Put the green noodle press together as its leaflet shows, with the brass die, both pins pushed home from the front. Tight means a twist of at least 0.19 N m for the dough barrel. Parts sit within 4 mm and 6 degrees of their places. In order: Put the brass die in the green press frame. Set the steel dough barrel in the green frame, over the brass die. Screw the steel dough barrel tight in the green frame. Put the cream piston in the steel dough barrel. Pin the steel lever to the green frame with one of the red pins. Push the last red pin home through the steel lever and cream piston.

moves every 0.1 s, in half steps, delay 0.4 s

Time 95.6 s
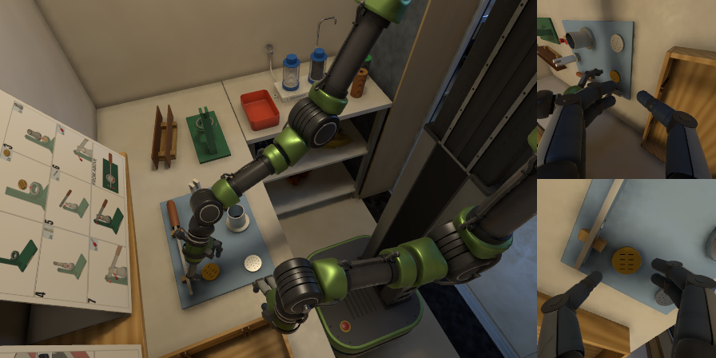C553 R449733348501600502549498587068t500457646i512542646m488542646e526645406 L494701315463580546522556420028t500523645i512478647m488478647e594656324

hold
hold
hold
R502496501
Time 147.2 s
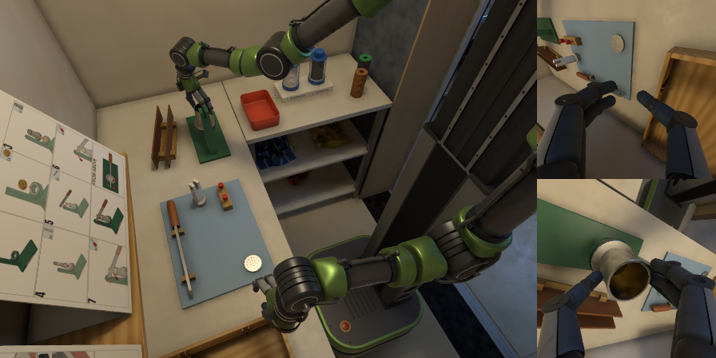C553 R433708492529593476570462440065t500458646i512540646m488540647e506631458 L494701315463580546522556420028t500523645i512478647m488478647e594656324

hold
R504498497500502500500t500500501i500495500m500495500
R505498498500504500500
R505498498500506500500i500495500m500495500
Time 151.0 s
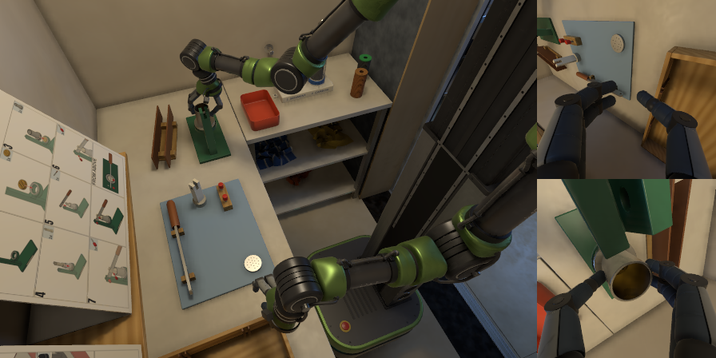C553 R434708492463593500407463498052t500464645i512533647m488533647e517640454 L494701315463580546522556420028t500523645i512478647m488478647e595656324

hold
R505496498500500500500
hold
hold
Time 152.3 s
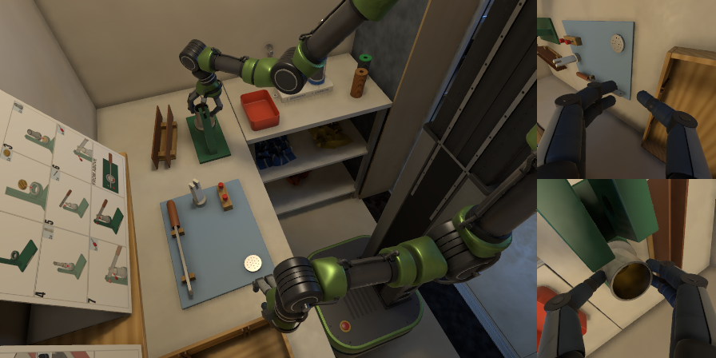C553 R434708492463593502407463503055t500464645i512535647m488536648e517640453 L494701315463580546522556420028t500523645i512478647m488478647e595656324

R499498506500358500500
R497498505502360501500i500501500
R497498505502368501500m500499500
R499498502502394501500m500499500
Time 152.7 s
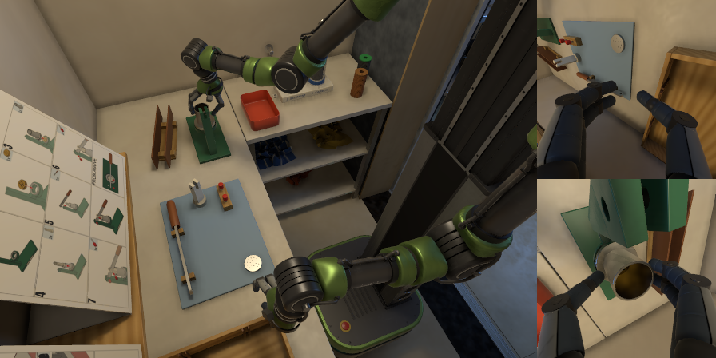C553 R435708492465593488412462470063t500460645i512539647m488540647e516639455 L494701315463580546522556420028t500523645i512478647m488478647e594656324

R501496503502424501500i500499500
R503496499500454500500
R503496499
hold
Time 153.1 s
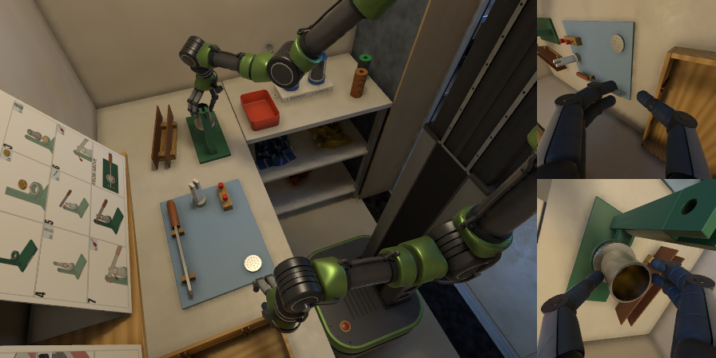C553 R434708492482592466456462418064t500460645i512541647m488540647e512636457 L494701315463580546522556420028t500523645i512478647m488478647e594656324

hold
hold
R503498499502504501500t500503501i500497500m500498500
R504498497502506501500t500505501i500495500m500495500
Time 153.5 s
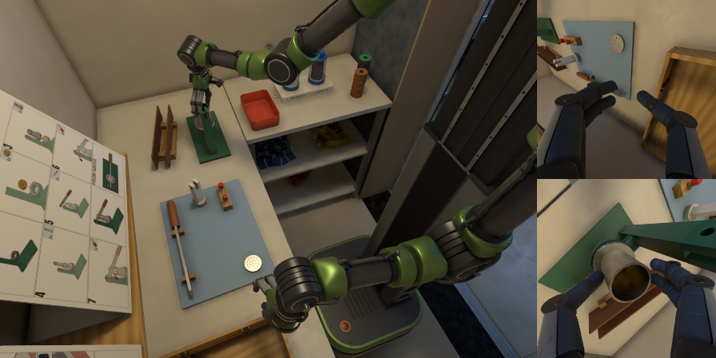C553 R434708492492593463479462410063t500459645i512540647m488540647e511635458 L494701315463580546522556420028t500523645i512478647m488478647e594656324

R504498497500508500500t500505500i500495500
R504496497500508500500t500499500i500495500m500495500
R504496497500508500500t500499500i500495500m500495500
R504496497500510500500t500501500i500499500m500499500
R504498497500518500500t500510498i500495499m500495499
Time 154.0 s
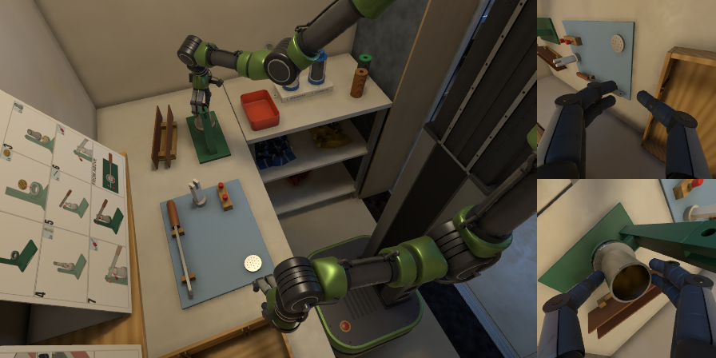C553 R434708492491593464478463410059t500462646i512537647m488537647e512635457 L494701315463580546522556420028t500523645i512478647m488478647e594656324

R504498497500530500500t500518497i500490498m500490498
R505498498500542500500t500522495i500486497m500485497
R505496498500550500500
R506496496500556500500t500521495i500485497m500483496
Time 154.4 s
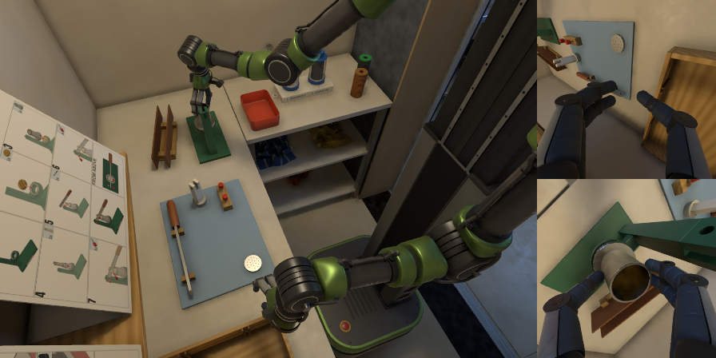C553 R434708492489593464474463411056t500461646i512533647m488535647e512636457 L494701315463580546522556420028t500523645i512478647m488478647e594656324

R504496496500556500500
R504496496500548500500
R505496498497536501500
R504496500497528501500
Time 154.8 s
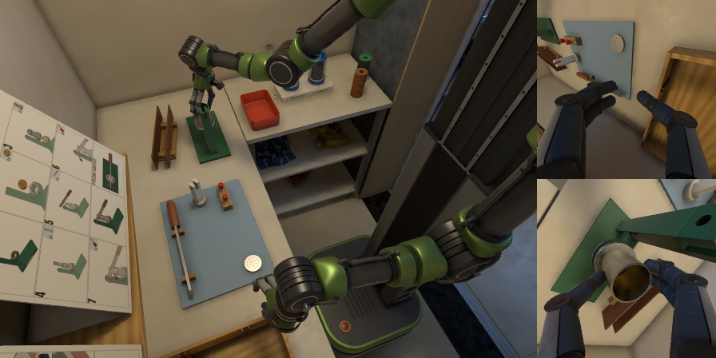C553 R435708492482593468455463419052t500464645i512532646m488535647e514637456 L494701315463580546522556420028t500523645i512478647m488478647e594656324

R502498501500492500500
R499498502
Rt500519496i500487497m500481496
hold
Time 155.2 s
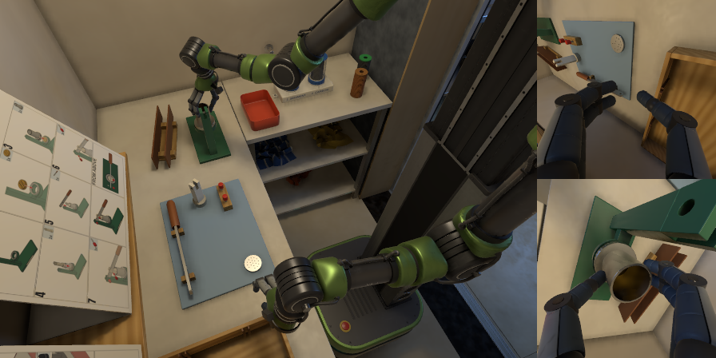C553 R435708492475593473437463431051t500465645i512531646m488535647e515638456 L494701315463580546522556420028t500523645i512478647m488478647e594656324

hold
R503498499500500500500
hold
hold
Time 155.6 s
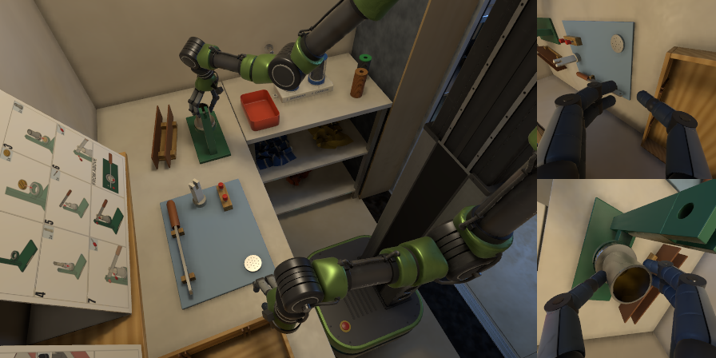C553 R435708492477593473440464429050t500465644i512530646m488535647e514638456 L494701315463580546522556420028t500523645i512478647m488478647e594656324

hold
R503498499500500500500
hold
hold
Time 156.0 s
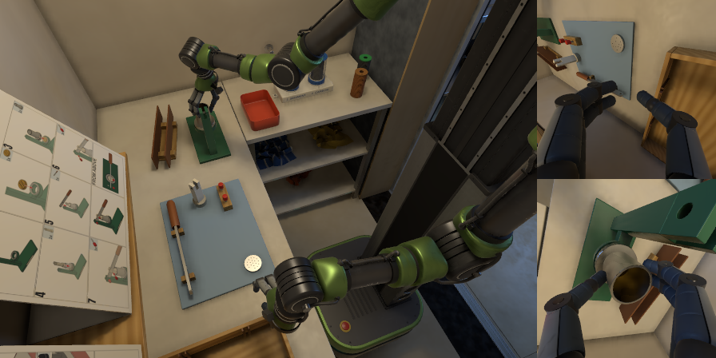C553 R435708492477594473439465429050t500465644i512530646m488535647e514637456 L494701315463580546522556420028t500523645i512478647m488478647e594656324

hold
Rt500513498i500491498m500487498
Rt500504500i500497500m500496500
Rt500499500i500501500m500501500
Rt500498500i500502500m500502500
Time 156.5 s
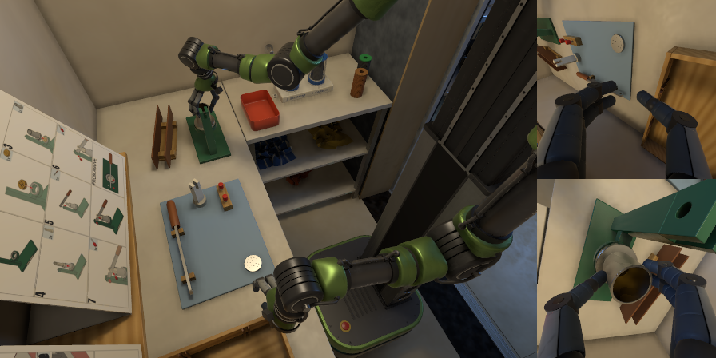C553 R435708492477594473439465429053t500464645i512532647m488537647e514637456 L494701315463580546522556420028t500523645i512478647m488478647e594656324

Rt500497500i500503500m500503500
Rt500496500i500505500m500504500
Rt500493501i500510500m500506500
Rt500495501i500508500m500503500
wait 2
R503494499499498502500
R502482501500496504500
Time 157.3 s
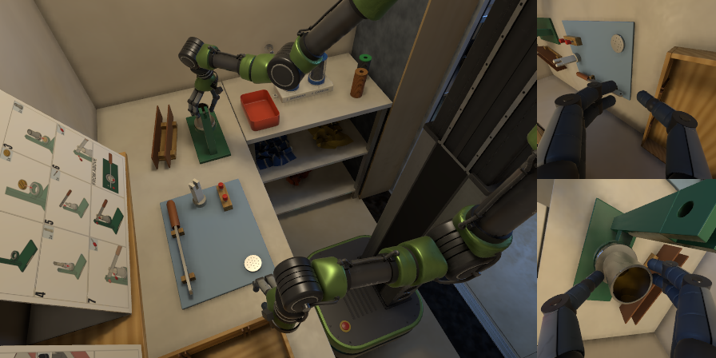C553 R435708492477594473439465429067t500457645i512540647m488542647e514637456 L494701315463580546522556420028t500523645i512478647m488478647e594656324

R499464502
R500444500
R501428498499496502500
R502414496500492500500
R501402494503482499500
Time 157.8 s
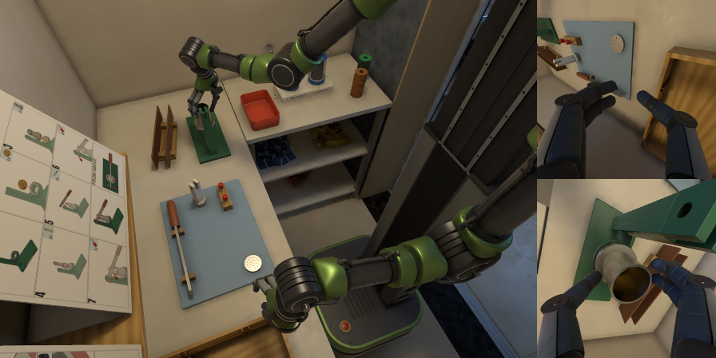C553 R435707492476593473440464429068t500457646i512542646m488542647e515638456 L494701315463580546522556420028t500523645i512478647m488478647e594656324

R496388480506468501500
R492386462511456501500
R486404433513446502500
R485436405513440502500
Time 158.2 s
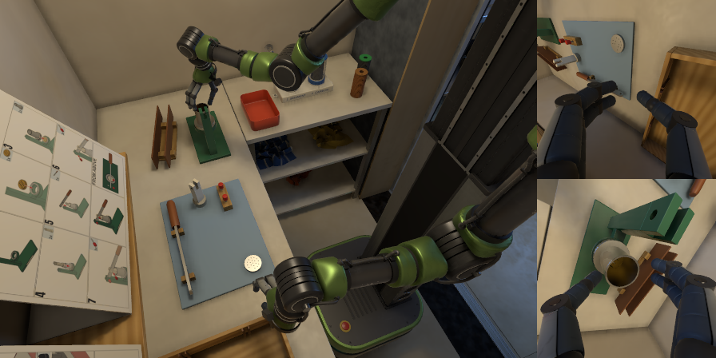C553 R435696492476593472442463427068t500457646i512542646m488542647e515638455 L494701315463580546522556420028t500523645i512478647m488478647e594656324

R483480378515432501500
R484518361517424502500
R489548352519418503500
R493564352519416503500
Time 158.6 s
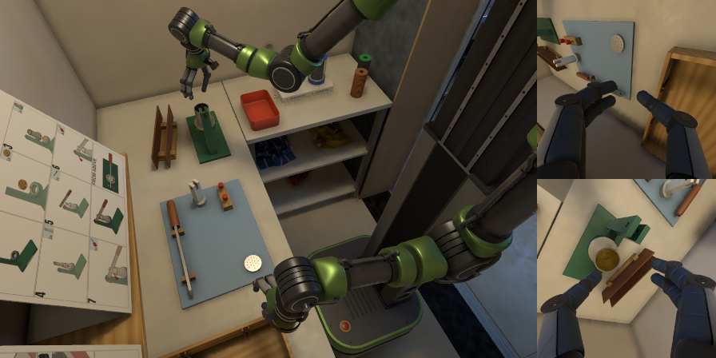C553 R433679486482595473462468413068t500457646i512542646m488542647e514639451 L494701315463580546522556420028t500523645i512478647m488478647e594656324

R500574352519414503500
R503580354519414503500
R508584354519414503500
R512586354518418504500
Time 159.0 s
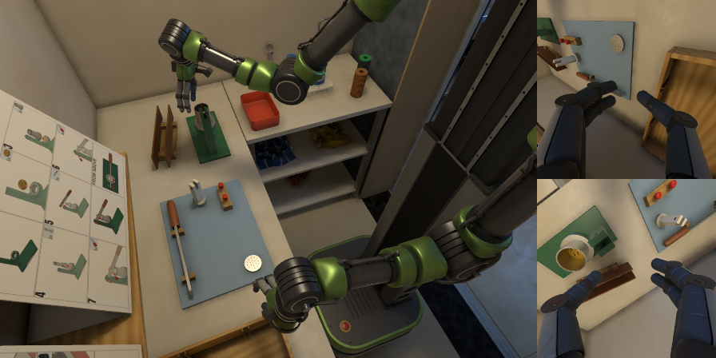C553 R430682464493597476500476403068t500457646i512542646m488542647e518643440 L494701315463580546522556420028t500523645i512478647m488478647e594656324

R516582360516424504500
R519576371514432503500
R519564389512444504500
R519552409508454502500
